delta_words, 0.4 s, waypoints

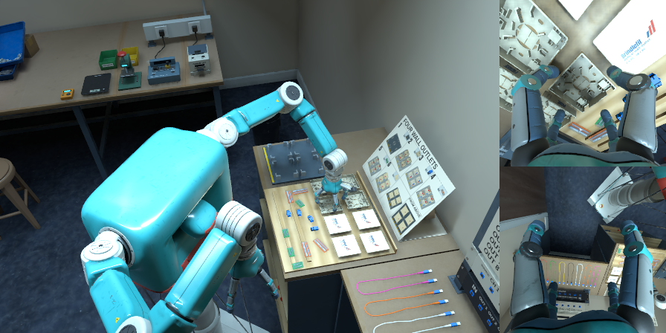R -64 856 516, 0 100 0, 47 0 88, 126, tips 0 -73 123, 72 0 123, 0 72 123, -72 0 123. L 242 1292 1139, -1 100 0, 15 0 -99, 91, tips 0 52 123, 52 0 123, 0 -52 123, -52 0 123. Base. Camera 2170, -5 69 72, 100 7 0

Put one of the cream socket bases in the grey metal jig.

R right 0 L left 3 down 29 away 3 tipaway 0 open 1t500500501i500500500m500500500r500500500
